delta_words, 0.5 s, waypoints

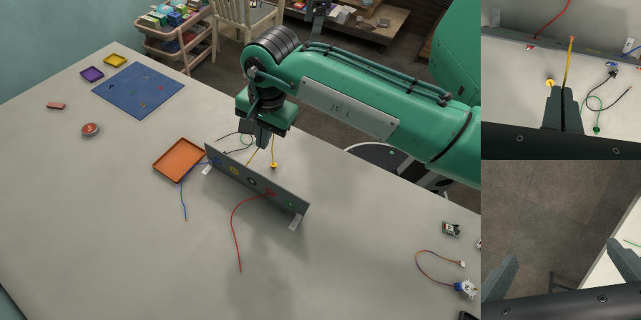R 200 365 716, 0 100 0, -3 0 -100, 110. L 43 426 341, 0 100 1, -83 0 56, 2. Camera 589, -1 82 57, 100 1 0

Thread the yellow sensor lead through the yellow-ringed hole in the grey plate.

R right 1 up 1 tipaway 0 L left 6 down 73 away 57 cw 1 tipleft 1 close 2
